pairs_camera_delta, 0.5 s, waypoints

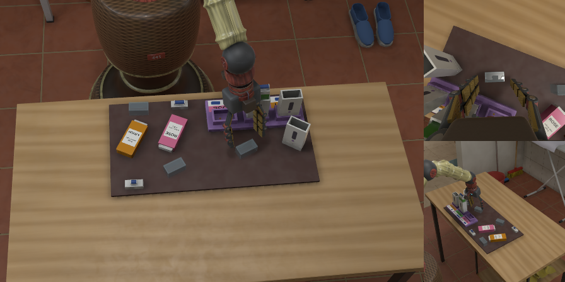R 92 -17 1806, 9 68 73, -87 42 -28, 80. Camera 2442, 4 -51 -86

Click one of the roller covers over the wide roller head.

position x=+4 y=+19 z=+16 rotation rx=-0.6 ry=+0.4 rz=-0.2
